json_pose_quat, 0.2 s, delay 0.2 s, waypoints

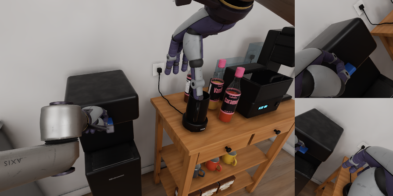R 334 -205 1316, 0 0 -100, 100 -5 0, 106, tips 16 -12 136, 28 115 137, 5 116 138, -18 116 134. L 500 1 1066, 20 -6 -98, -94 25 -21, 0, tips 36 -86 104, 29 -124 133, 5 -28 84, -11 -25 77. Camera 55 -28 1466, 81 -27 -53, -32 -95 0
{"right": {"position": [0.334, -0.205, 1.316], "rotation": [0.000, -0.725, -0.689, 0.000], "gripper": 0.106, "thumb": [0.016, -0.012, 0.136], "index": [0.028, 0.115, 0.137], "middle": [0.005, 0.116, 0.138], "ring": [-0.018, 0.116, 0.134]}, "left": {"position": [0.500, 0.001, 1.066], "rotation": [0.065, -0.605, 0.789, -0.085], "gripper": 0.000, "thumb": [0.036, -0.086, 0.104], "index": [0.029, -0.124, 0.133], "middle": [0.005, -0.028, 0.084], "ring": [-0.011, -0.025, 0.077]}}

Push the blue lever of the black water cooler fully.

{"left": {"position": [0.501, 0.002, 1.033], "rotation": [0.065, -0.606, 0.788, -0.085], "thumb": [0.036, -0.087, 0.105], "middle": [0.005, -0.027, 0.084]}}
